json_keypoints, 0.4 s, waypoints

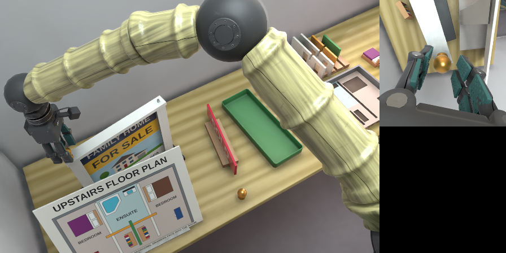R 893 -133 342, -1 1 -100, -51 86 1, 44. Base. Camera 310 143 1144, 31 -49 -81, -89 -46 -6
{"arm": {"points": [894.8, -133.2, 461.6, 909.7, -160.4, 341.3, 877.0, -104.8, 341.9]}, "base": [0.0, 0.0, 0.000]}

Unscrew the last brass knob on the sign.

{"arm": {"points": [894.9, -134.3, 445.7, 906.2, -163.6, 325.5, 882.0, -103.9, 326.0]}}
